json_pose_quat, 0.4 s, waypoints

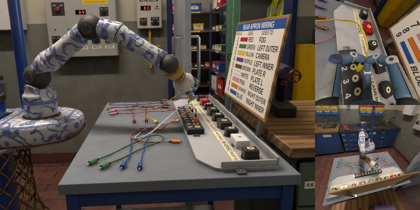R 721 14 956, 46 67 -58, 83 -56 0, 2, tips 0 -14 134, 4 1 134, -7 4 135. Base. Camera 518 -1267 1203, 3 97 -22, 100 -4 -3
{"arm": {"position": [0.721, 0.014, 0.956], "rotation": [0.213, -0.784, -0.417, -0.407], "gripper": 0.002, "thumb": [0.000, -0.014, 0.134], "index": [0.004, 0.001, 0.134], "middle": [-0.007, 0.004, 0.135]}, "base": [0.000, 0.000, 0.000]}

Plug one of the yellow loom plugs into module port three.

{"arm": {"position": [0.719, -0.003, 0.944], "gripper": 0.000, "thumb": [0.000, -0.010, 0.131], "index": [-0.002, -0.001, 0.131], "middle": [-0.001, 0.001, 0.131]}}
